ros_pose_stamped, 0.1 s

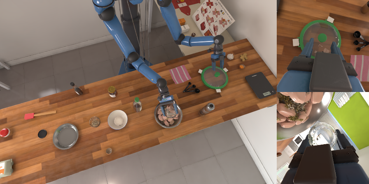R 827 10 136, 91 1 -41, 21 85 49, 82. L 592 525 113, 65 0 -76, 1 -100 0, 60. Base. Camera 1026 -277 1214, -37 10 -92, 31 95 -2
right_pose: {position: {x: 0.8272, y: 0.0102, z: 0.1357}, orientation: {x: 0.231, y: 0.806, z: 0.156, w: 0.522}}
right_gripper: {position: 0.0823}
left_pose: {position: {x: 0.5925, y: 0.5252, z: 0.1134}, orientation: {x: 0.938, y: 0.004, z: 0.345, w: 0.001}}
left_gripper: {position: 0.0602}
base: {forward: 0.0000, left: 0.0000, turn_left: 0.000}

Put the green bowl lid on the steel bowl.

right_pose: {position: {x: 0.8284, y: 0.0077, z: 0.1366}, orientation: {x: 0.267, y: 0.800, z: 0.171, w: 0.509}}
right_gripper: {position: 0.0733}
left_pose: {position: {x: 0.6016, y: 0.5250, z: 0.1035}, orientation: {x: 0.938, y: 0.004, z: 0.346, w: 0.001}}
base: {forward: 0.0000, left: -0.0001, turn_left: 0.000}
